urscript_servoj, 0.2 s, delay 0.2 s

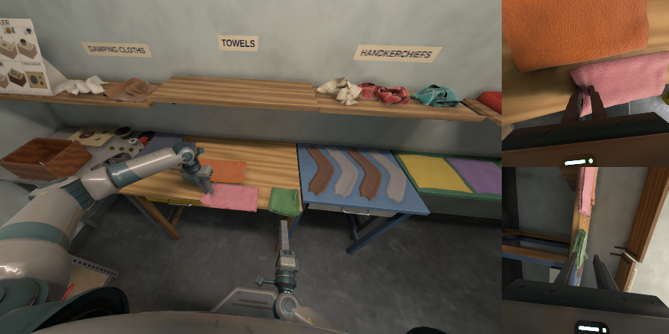R joints -9 26 -63 117 -80 -66 -2, 421 -93 821, 99 -1 -11, 11 0 99, 40. L joints 52 47 -69 98 72 -77 43, 574 260 797, -1 -20 -98, -4 -98 20, 20. Torso joints 763. Base. Camera 132 9 1487, 67 7 -74, 10 -100 0
servoj([-0.1562, 0.4480, -1.0995, 2.0413, -1.4017, -1.1564, -0.0433]) # right
rq_move(176) # right
servoj([0.9028, 0.8271, -1.1999, 1.7084, 1.2622, -1.3473, 0.7583]) # left
rq_move(215) # left
set_torso([0.763])
set_base([0.000, 0.000, 0.0000])

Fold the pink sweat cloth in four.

servoj([0.8957, 0.8281, -1.1920, 1.7059, 1.2758, -1.3315, 0.7486]) # left
rq_move(216) # left
